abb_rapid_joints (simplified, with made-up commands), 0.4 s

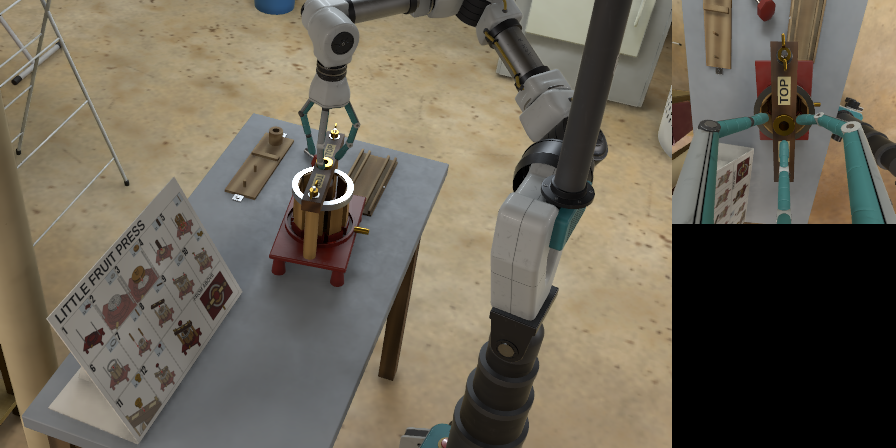R joints 120 35 -107 95 -69 88 68, 505 -87 251, 0 0 -100, -98 20 0, 47, tips 0 -34 201, 24 14 200, -23 13 200. Torso joints 333. Base. Camera -194 1241 1378, 33 -67 -66, -87 -50 7
MoveAbsJ [120.2,35.2,-106.7,95.4,-68.6,88.1,68.2], v10, fine, tool0;
g_MoveTo 46.5;
Set_thumb [0.0,-33.9,200.9];
Set_index [24.5,14.2,199.9];
Set_middle [-23.2,13.5,199.7];
Set_torso [332.7];
Set_base [0.0,0.0,0.0];

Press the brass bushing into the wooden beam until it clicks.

MoveAbsJ [119.5,35.4,-107.0,95.9,-69.2,87.3,68.4], v20, fine, tool0;
g_MoveTo 43.6;
Set_thumb [0.0,-28.4,199.1];
Set_index [25.0,14.9,199.8];
Set_middle [-24.2,14.0,199.5];
